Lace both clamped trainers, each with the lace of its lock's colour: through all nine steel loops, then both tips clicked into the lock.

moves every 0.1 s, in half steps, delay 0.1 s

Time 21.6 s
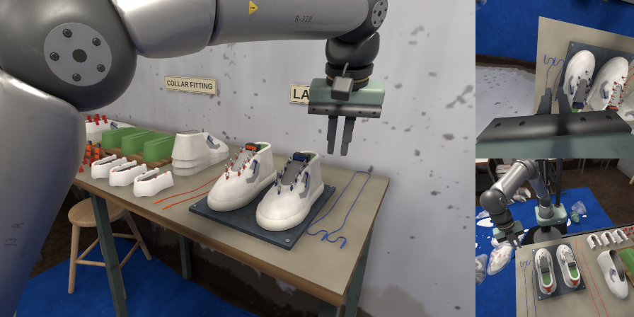C521 R551549375508597523405500532012e471504313

Re507544506
Re507542506
Re507536506
Re505528503
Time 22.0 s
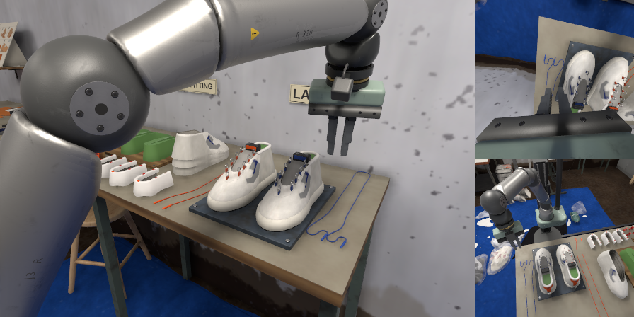C521 R551550375508597523405500532012e472514314

R500502500e503522503
Re503520503
hold
Re502512500
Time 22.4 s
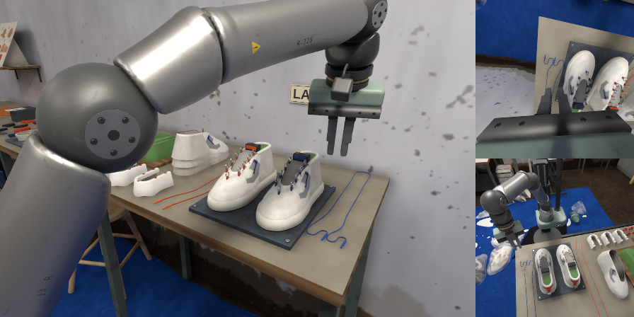C521 R551550375508597523405500532012e473519315

hold
hold
hold
hold
R508532500502508499500
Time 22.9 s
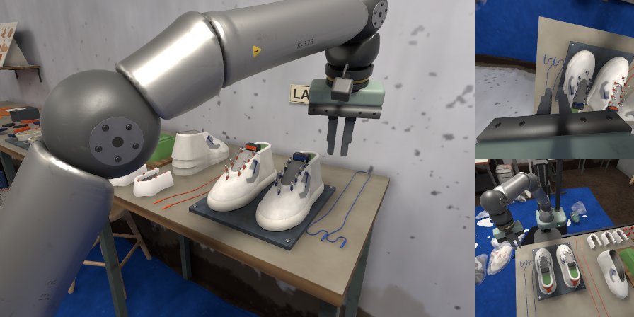C521 R551550375508597523405500532012e474521315

R517566498502516499500
R524594495504522499500
R528610496505526497500
R530618495505528495500
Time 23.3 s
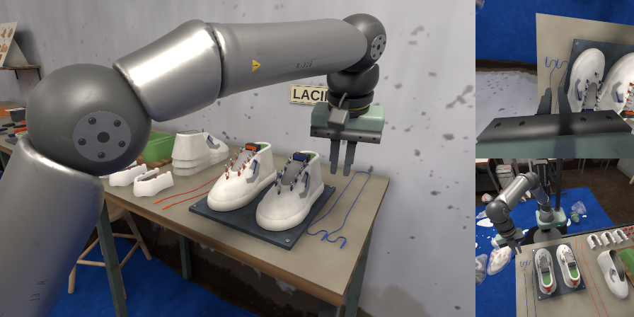C521 R554562375511597524409500542012e472519313

R528616496505528497500
R522592495505524497500
R516566500503516497500
R509534498500508498500
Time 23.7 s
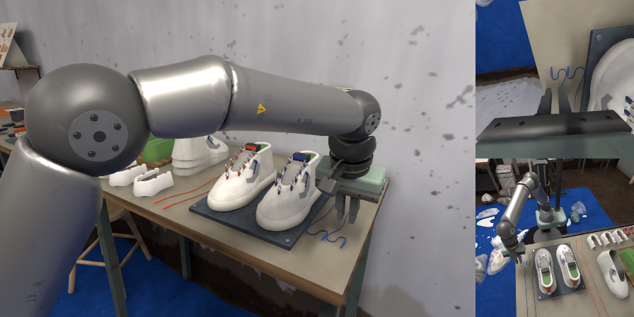C521 R560587374518595525419500559012e472519313

hold
hold
hold
R495502495492500508500
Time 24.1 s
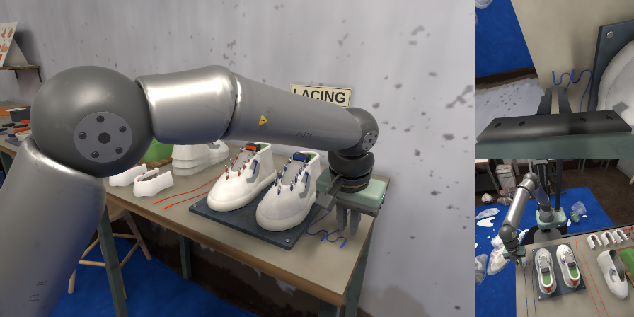C521 R561591374520595524422500562012e473520314

R490506489482500516500
R487512485472500522500
R484514480467500525500
R483516477464500528500
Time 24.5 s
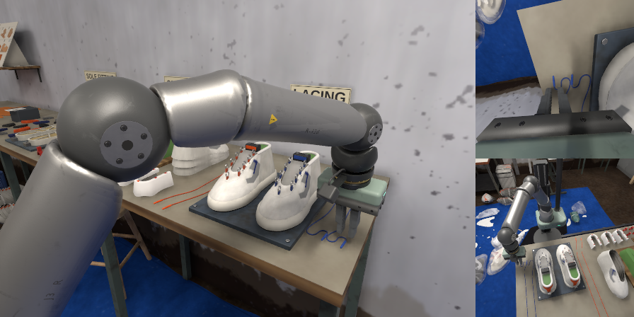C521 R559592371509599512422500562012e477523318

R482514479467500527500
R491518487479500518500
R497520495
R500514500
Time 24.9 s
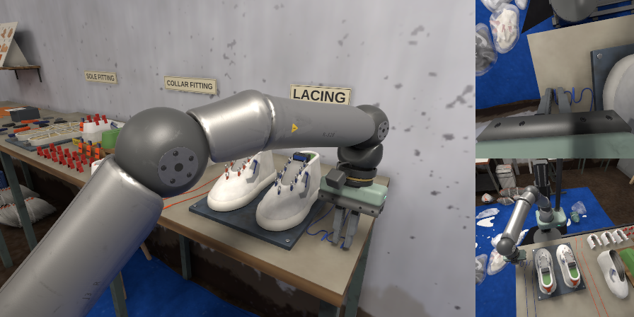C521 R556596367492599490422500562012e484532325

R500508500
hold
R500502500500500500488
hold
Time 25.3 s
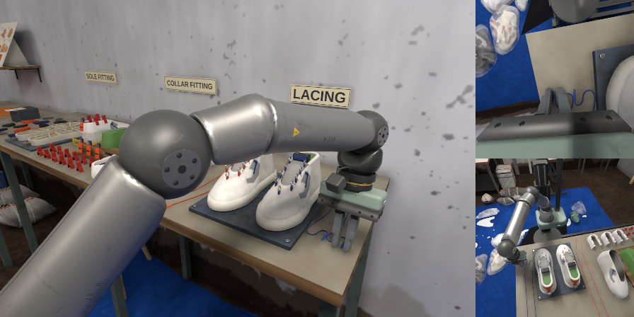C521 R556597367491599490422500562012e485532326

hold
hold
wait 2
R499480498500486500500
R494460490500474500500
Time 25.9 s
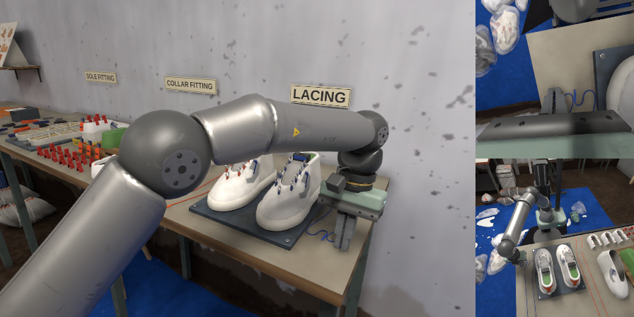C521 R556597367491599489422500562004e485532326

R484448473500476500500
R473450460500482500500
R462458445500488500500
R459474441
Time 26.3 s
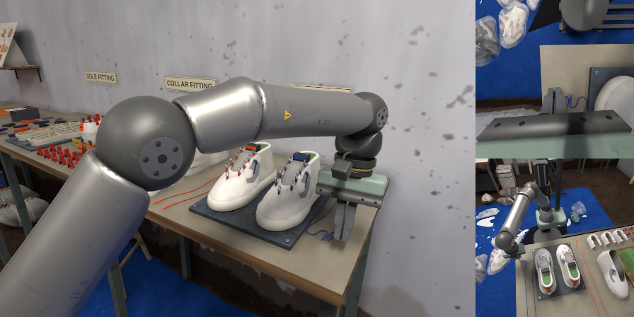C521 R553587362493599488412500548004e480526321

R473508458
R489542485
R497560495
R496554493
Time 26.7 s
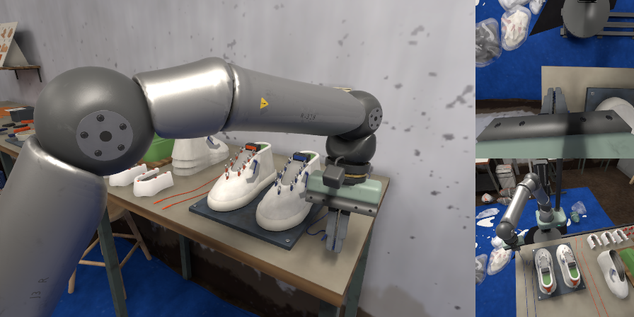C521 R547589353494599488411500546004e473520315

R495536488
R493516486500500500510
R494504490500500500509
hold
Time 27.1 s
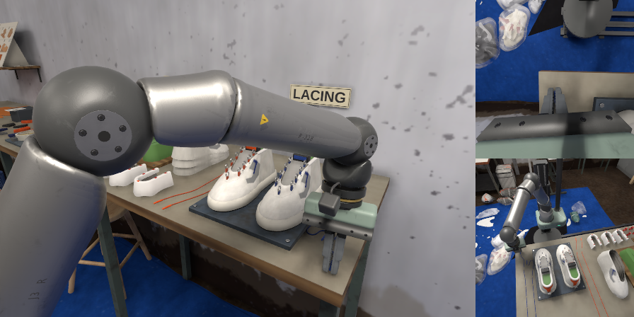C521 R546597351493599488411500546005e472520315

hold
R500498500505500497500
R500484500526500486500
R504472509548502473500
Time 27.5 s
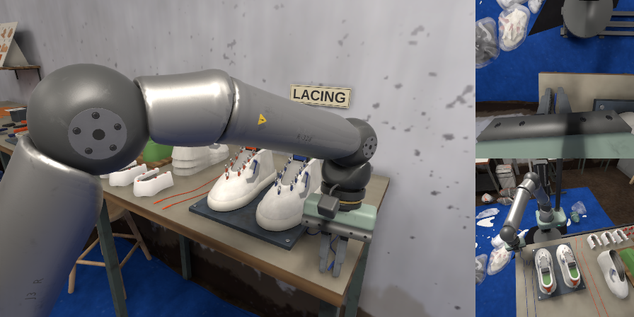C521 R545597351494599489411500546013e471519314

R515472555543514474500
R529484608529526482500
R538492633520532486500
R534490622517532488500
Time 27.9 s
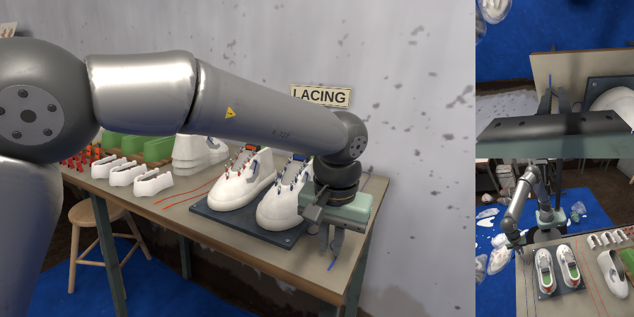C521 R549592363512598517417501555013e464515310

R522494577512518493500
R508498527505506497500
hold
hold
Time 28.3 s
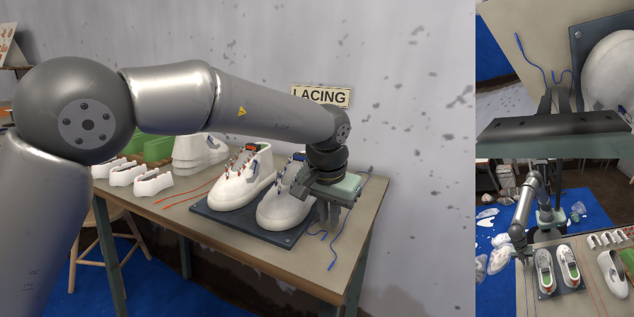C521 R554591380521595523426500567013e468518316

R499510496500494500500
R497522495500488500500
R499528496
R500526498
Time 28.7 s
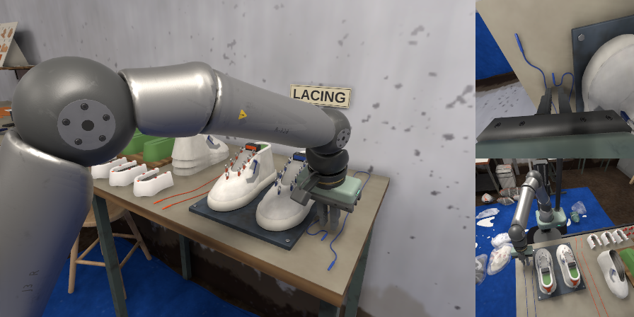C521 R553593379520595524423500564013e468518316

R500518500
R500510500
hold
hold
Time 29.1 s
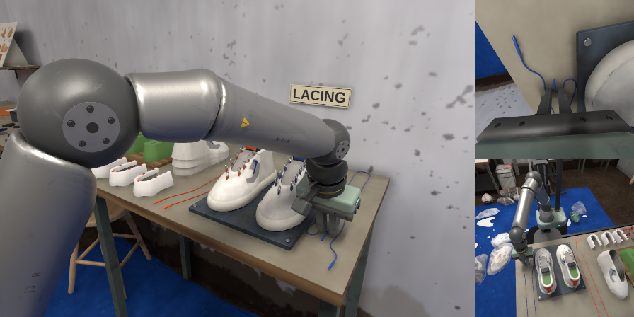C521 R553597379520595524422500563012e469519316

R500504500500498500488
hold
hold
hold
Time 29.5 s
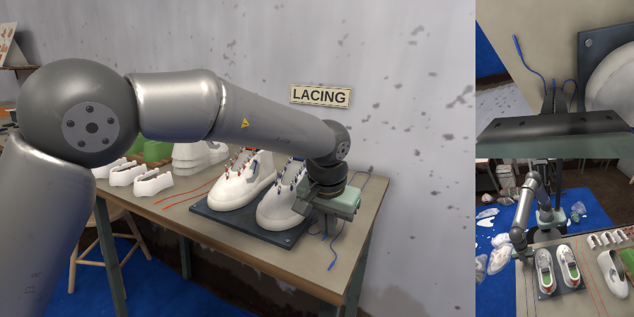C521 R553597379520595525422500562003e469518316

hold
hold
R495478495
R489452487500502500500
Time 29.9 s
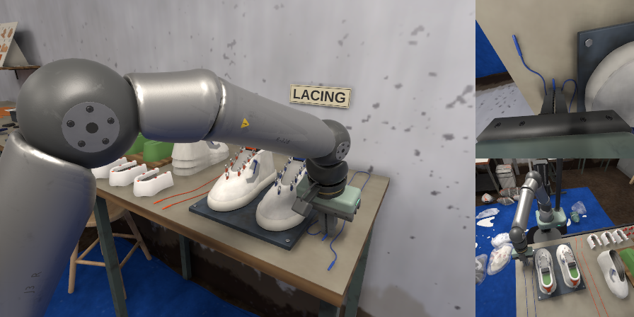C521 R553597379519595525422500562003e469518316

R473432469510504494500
R454432454519504490500
R437436446523504489500
R435450453523510489500
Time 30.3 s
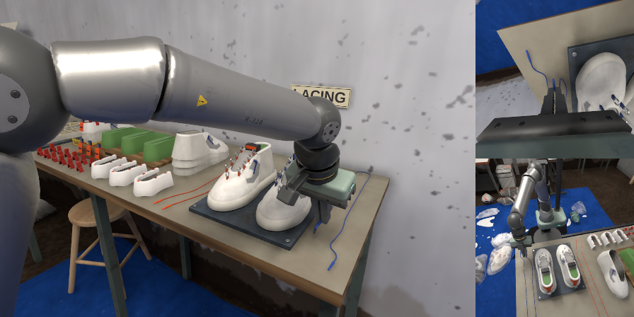C521 R546582371525591533423498564003e458512308

R455466481523534497500
R482482514522558510500
R503494540520572517500
R509494549520578519500
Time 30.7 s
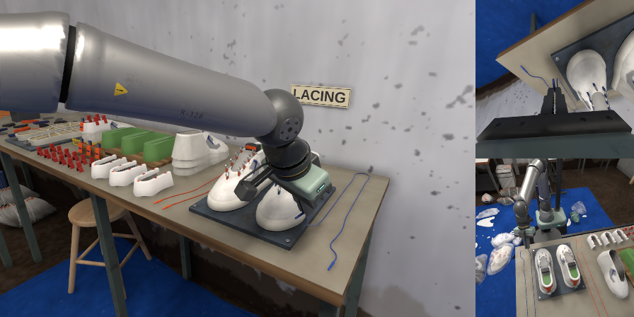C521 R538576369536585538448485584004e441507300

R506494543518580519500
R497496530519582517500
R490494522517586514500
R489494520515588514500
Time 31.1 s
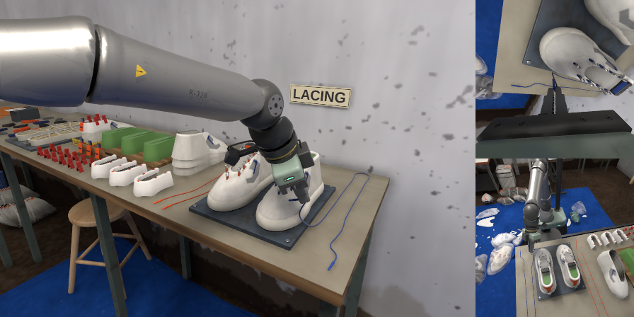C521 R538575378544586525508469595004e444508305

R486496517510588509500
R484498515505584503500
R485502513494566492500
R486502507483544484500
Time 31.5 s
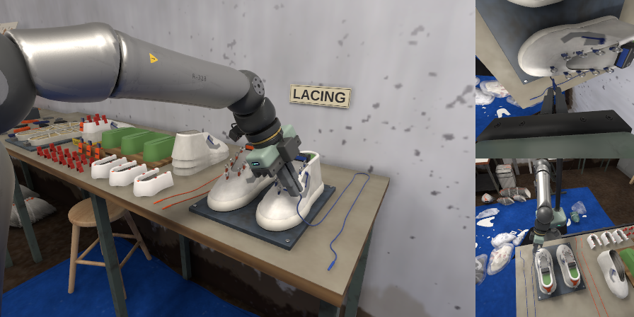C521 R535574381549587500563465570004e447510313

R491500504487524485500
hold
R500502500498502500500
hold
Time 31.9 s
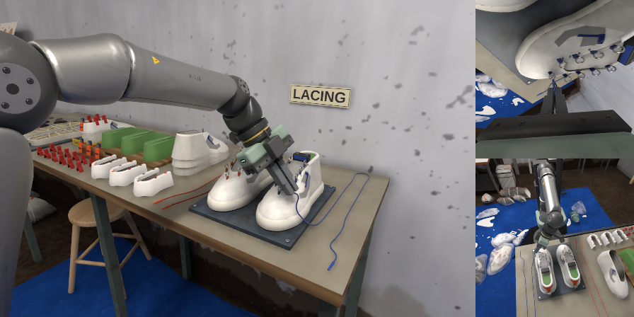C521 R533574382555582485570464562004e448512319

hold
R498500501
R495500505
R492502506
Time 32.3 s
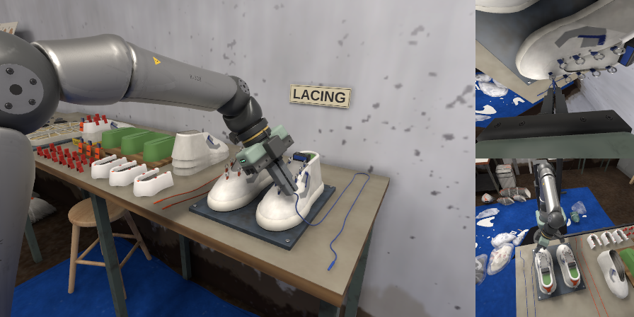C521 R533574383555582485570465562004e448512319

R494502509502500500500
R493504511505494503500
R493504513510486509500
R492506515518472519500
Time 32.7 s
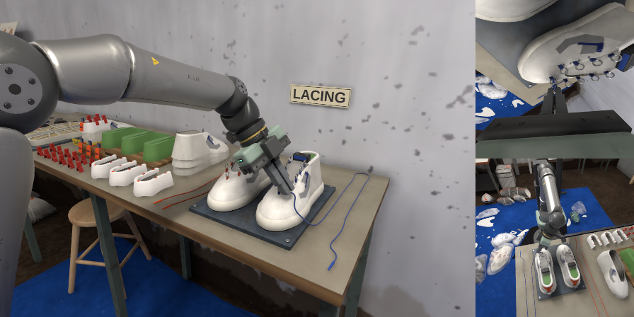C521 R531575385553584489569465563004e448512319

R494508517525462525500
R497504512522468520500
R498502508513480513510
R499502504506492508509
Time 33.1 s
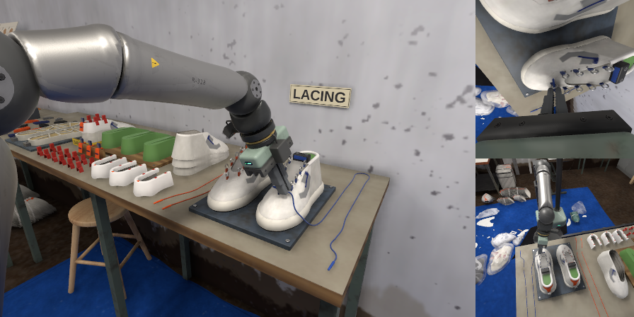C521 R530576388540591513558464573004e447510313

R500500500
hold
R500498498
R499488496
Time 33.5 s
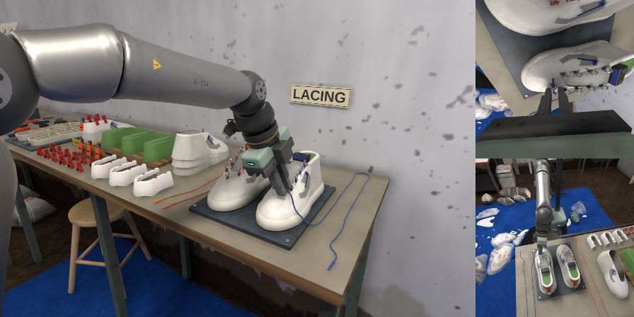C521 R530576388538591515558464573013e448510312

R496478493500498500500
R484478500500490500500
R477484511500486500500
R481494512500490500500
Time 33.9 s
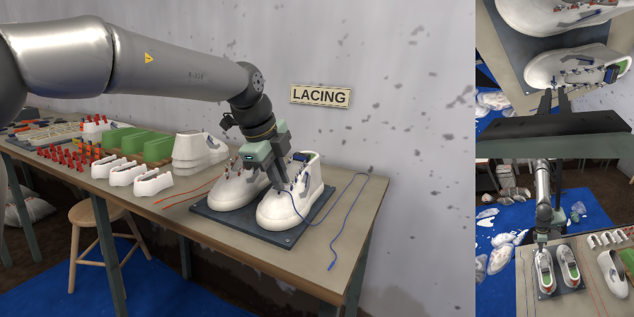C521 R528572388537591517554464576013e446510311

R487502509
hold
hold
hold
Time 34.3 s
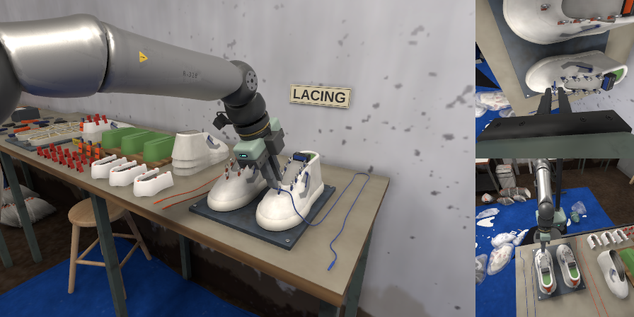C521 R525572389537591518552464577013e445509310

hold
hold
hold
hold
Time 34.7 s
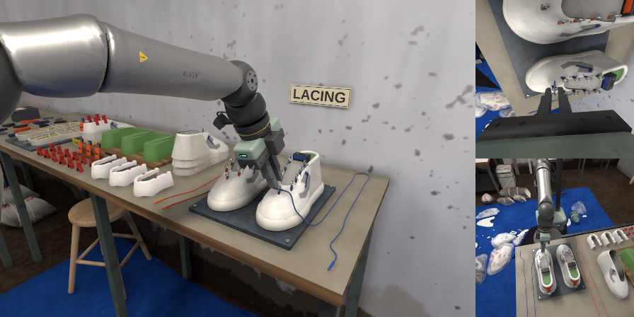C521 R525572389537591518552464577013e445509310

hold
hold
hold
hold
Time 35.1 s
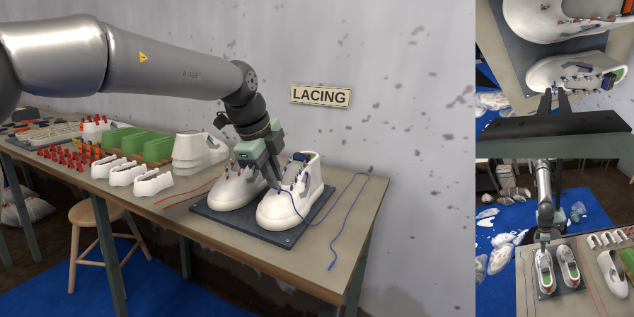C521 R525572389537591518552464577013e445509310

hold
R494506509497502495500
R490514516494504490500
R494524517
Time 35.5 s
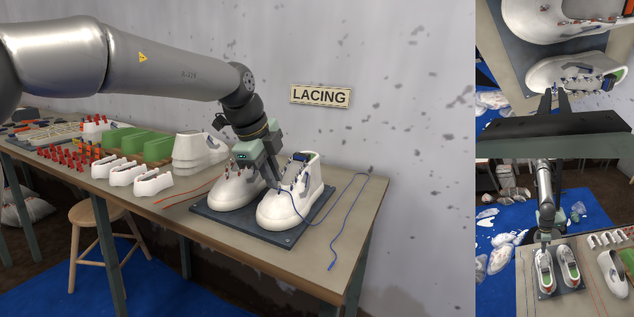C521 R525573390539591516552464577013e445509311

R504528509
R505522505
R505514505
R501504502
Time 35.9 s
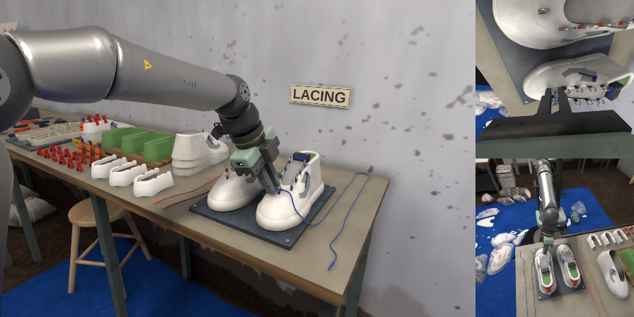C521 R525578392541590515552464577012e446510313

R501504502
R501504502500500500488
hold
hold
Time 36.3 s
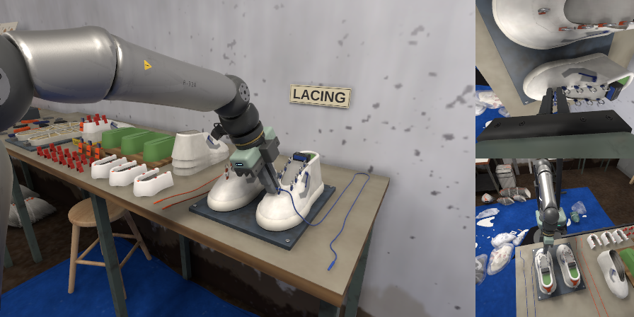C521 R525578392541590515552463577004e446510313

hold
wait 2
R487502509
R473498516498494500500
R462486520492468492500
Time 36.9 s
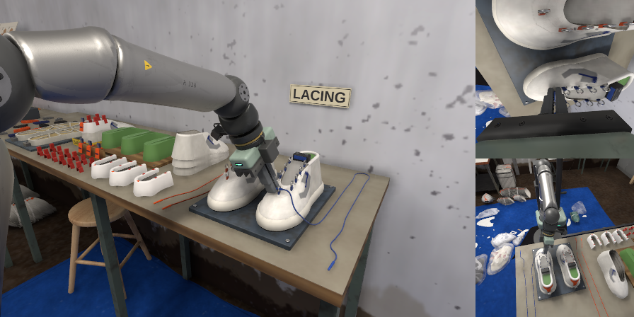C521 R524578393541590515552464577004e446510313

R461476515487438485500
R477478501484420482500
R499482485480414481500
R514486477480412483500
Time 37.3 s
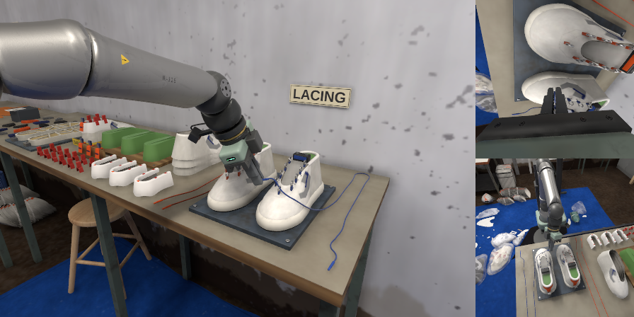C521 R517574396542588524513468594004e441508308

R518488476480414483500
R525492475480414481500
R526496479480412479500
R529498480479410476500
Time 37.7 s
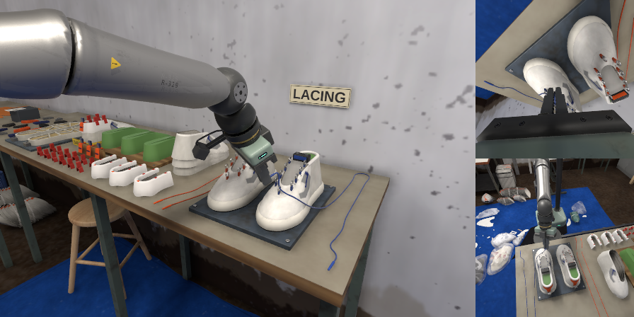C521 R521572391534587536448485584004e440508304

R531500481478406472500
R535502482478404470500
R542502481479404468500
R550504481477404468500
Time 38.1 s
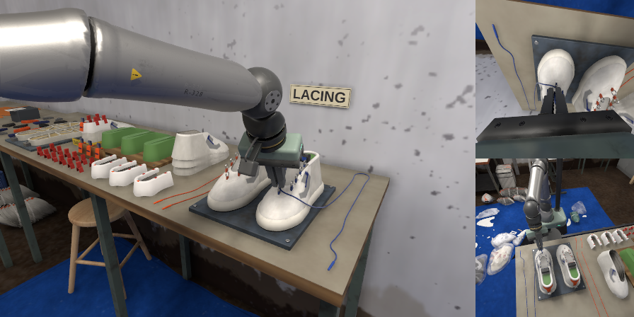C521 R528571386523587543405510530004e445508304

R559508479477408468500
R572518476477416470500
R587530472478434474500
R600534461482458481500
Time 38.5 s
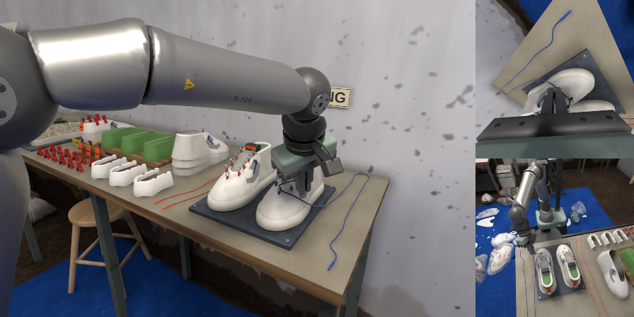C521 R541573382515590540414532461004e457512308

R610524438488490489500
R604512427495514497500
R582508434496522499500
R543512449497528505500
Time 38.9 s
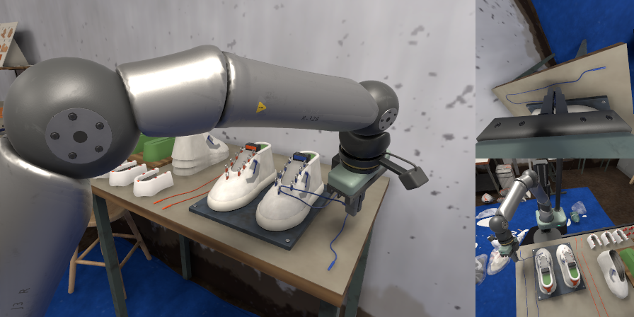C521 R564579370517593534422534447004e473519309

R482516471497538522500
R431522487496546534500
R396530495495550538500
R389538498497554536500
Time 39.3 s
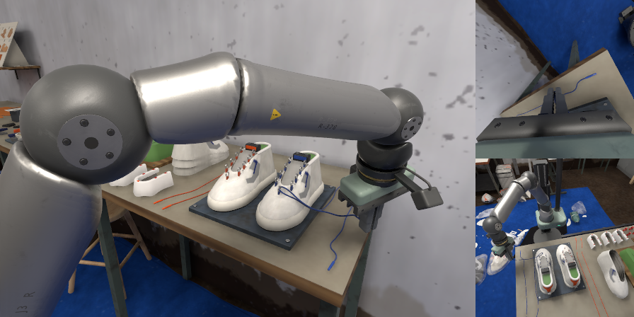C521 R562582362512596527407520470004e473519310

R407550502500568527500
R434556500501570515500
R457544490501554506500
R476526480500534502500
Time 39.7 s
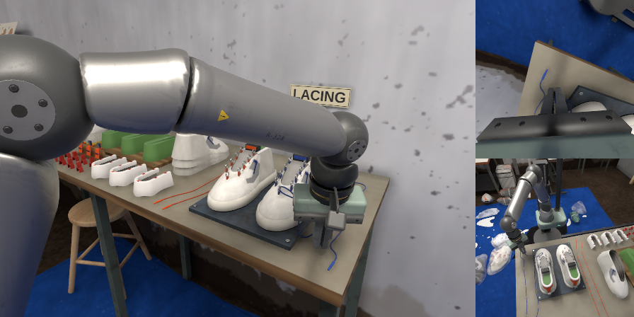C521 R542593362505597523402501517004e461513309

R489512479
R496504485500502500510
R500502492500500500509
R500500498
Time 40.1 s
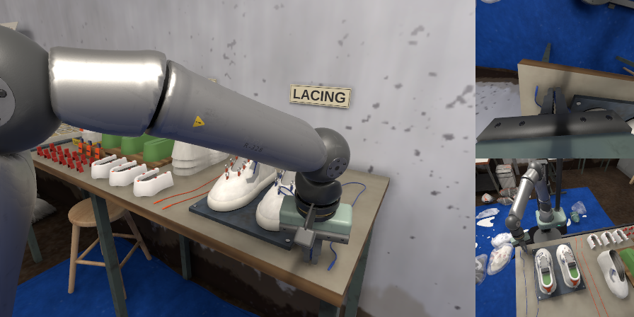C521 R539597358507597522405500532004e457512307

hold
hold
hold
hold
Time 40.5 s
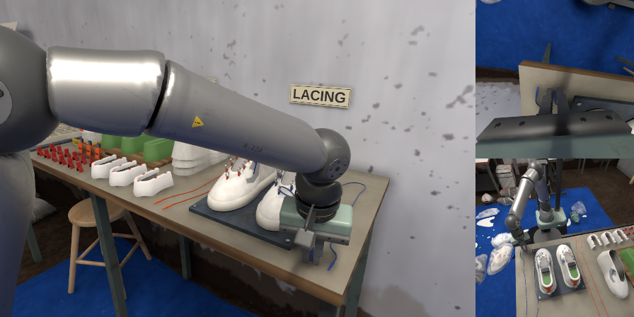C521 R539597357508597522405500532013e457512307

hold
R500494500496500501500
R500480500486500505500
R506468501486510505500
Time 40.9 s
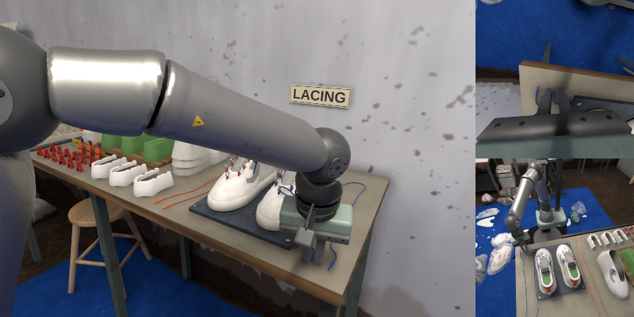C521 R539596357507598521405500532013e457512307

R520460501498536500500
R535468500507552496500
R554496505507542496500
R556516505504524499500
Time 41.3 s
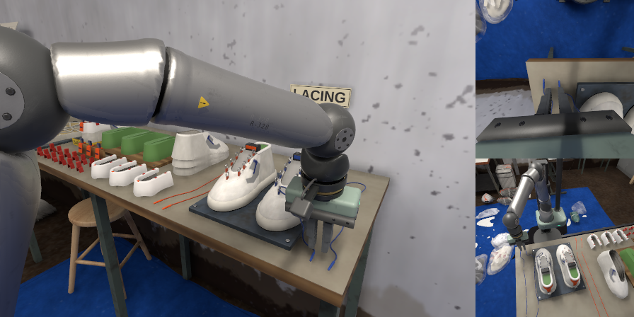C521 R543589358511598516415501553013e457512309

R533514502502510500500
hold
hold
hold
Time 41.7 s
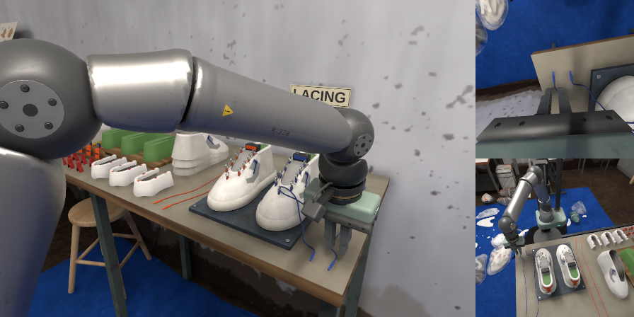C521 R550591358513598516422500562013e463515312

R498512500
R499524498
R499528498
R498524500
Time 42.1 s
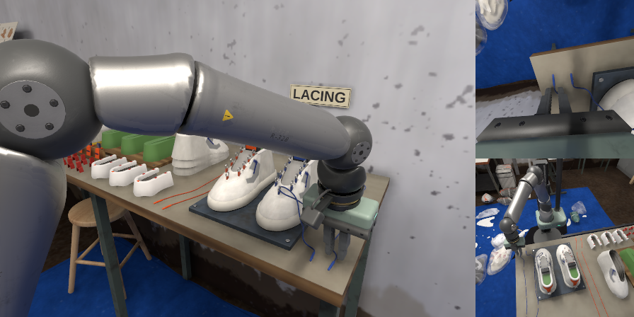C521 R550594358513598516422500562013e463515312

R498516500
R500510500
hold
hold
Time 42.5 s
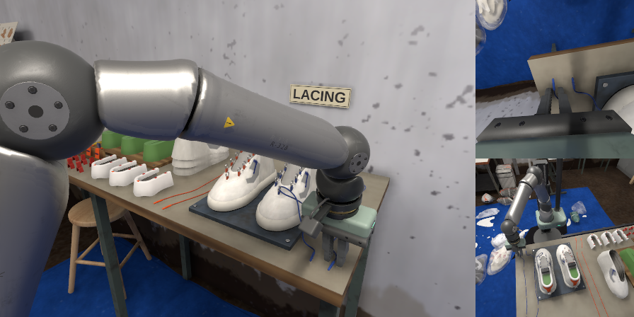C521 R550597358513598516422500562013e463515312

R500502500500500500488
hold
hold
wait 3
R495476495
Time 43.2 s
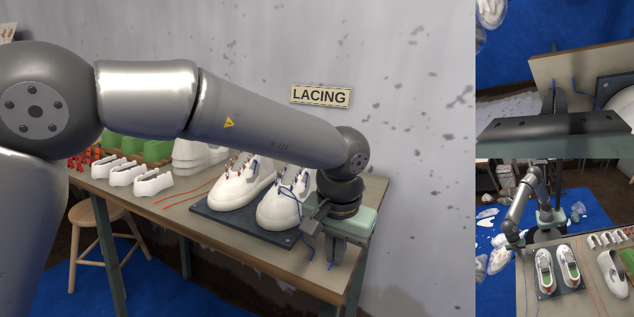C521 R550597358513598516422500562004e463515312

R490448491502500499500
R479418493517504488500
R467406500533508481500
R456416512540518479500
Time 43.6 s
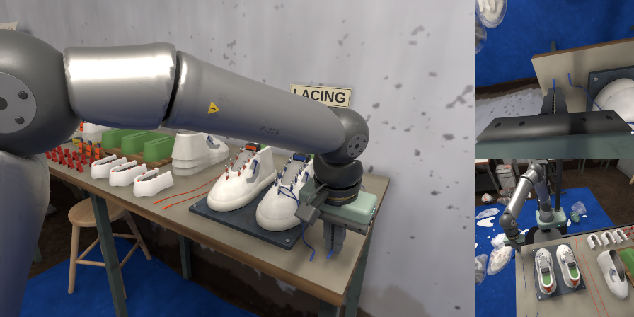C521 R548587357517596522422499563004e457512308

R458446529537528484500
R479474554527548498500
R502494575522566512500
R509502580519574517500
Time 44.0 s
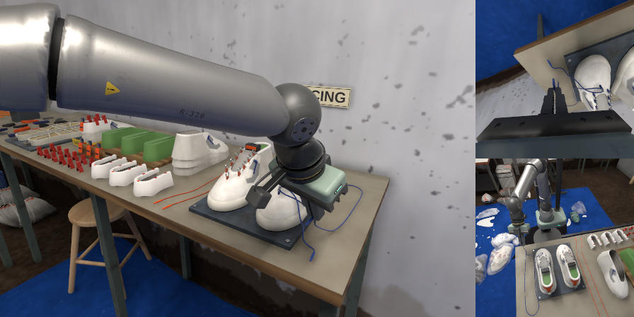C521 R540574363534585539439488578004e441507300

R503500571520578519500
R496498557518578519500
R487492536517580516500
R478484521516584512500
